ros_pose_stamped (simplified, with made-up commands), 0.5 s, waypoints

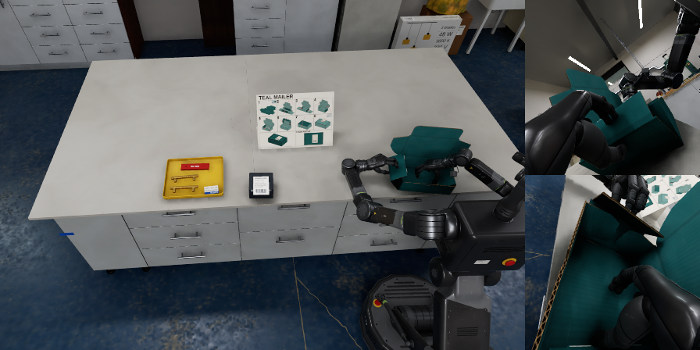R 501 -17 17, 1 1 -100, 47 88 1, 66, tips 14 3 124, 23 83 125, 7 85 125, -10 41 65, -22 39 59. L 516 170 76, -1 -89 -46, 1 46 -89, 42, tips 15 -18 124, 23 -76 125, 6 -73 125, -10 -41 60, -21 -40 55. Base. Camera -690 865 1466, 65 -2 -76, -3 -100 0
right_pose: {position: {x: 0.5015, y: -0.0168, z: 0.0165}, orientation: {x: 0.244, y: 0.970, z: 0.004, w: 0.003}}
right_gripper: {position: 0.0660}
right_thumb: {thumb_x: 0.0137, thumb_y: 0.0032, thumb_z: 0.1238}
right_index: {index_x: 0.0229, index_y: 0.0833, index_z: 0.1250}
right_middle: {middle_x: 0.0067, middle_y: 0.0850, middle_z: 0.1247}
right_ring: {ring_x: -0.0097, ring_y: 0.0405, ring_z: 0.0651}
right_little: {little_x: -0.0216, little_y: 0.0392, little_z: 0.0588}
left_pose: {position: {x: 0.5162, y: 0.1695, z: 0.0756}, orientation: {x: -0.009, y: -0.856, z: 0.517, w: 0.003}}
left_gripper: {position: 0.0415}
left_thumb: {thumb_x: 0.0149, thumb_y: -0.0177, thumb_z: 0.1241}
left_index: {index_x: 0.0232, index_y: -0.0757, index_z: 0.1254}
left_middle: {middle_x: 0.0062, middle_y: -0.0727, middle_z: 0.1251}
left_ring: {ring_x: -0.0102, ring_y: -0.0408, ring_z: 0.0601}
left_little: {little_x: -0.0214, little_y: -0.0404, little_z: 0.0546}
base: {forward: 0.0000, left: 0.0000, turn_left: 0.000}

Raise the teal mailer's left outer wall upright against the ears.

right_pose: {position: {x: 0.4985, y: -0.0188, z: -0.0012}, orientation: {x: 0.243, y: 0.970, z: 0.000, w: -0.003}}
right_gripper: {position: 0.0642}
right_thumb: {thumb_x: 0.0150, thumb_y: 0.0079, thumb_z: 0.1244}
right_index: {index_x: 0.0234, index_y: 0.0865, index_z: 0.1254}
right_middle: {middle_x: 0.0066, middle_y: 0.0869, middle_z: 0.1256}
right_ring: {ring_x: -0.0098, ring_y: 0.0405, ring_z: 0.0643}
right_little: {little_x: -0.0212, little_y: 0.0393, little_z: 0.0585}
left_pose: {position: {x: 0.5103, y: 0.1302, z: 0.0908}, orientation: {x: -0.050, y: -0.895, z: 0.443, w: 0.024}}
left_gripper: {position: 0.0417}
left_thumb: {thumb_x: 0.0146, thumb_y: -0.0191, thumb_z: 0.1242}
left_index: {index_x: 0.0233, index_y: -0.0752, index_z: 0.1253}
left_middle: {middle_x: 0.0063, middle_y: -0.0743, middle_z: 0.1251}
left_ring: {ring_x: -0.0100, ring_y: -0.0408, ring_z: 0.0641}
left_little: {little_x: -0.0210, little_y: -0.0391, little_z: 0.0591}
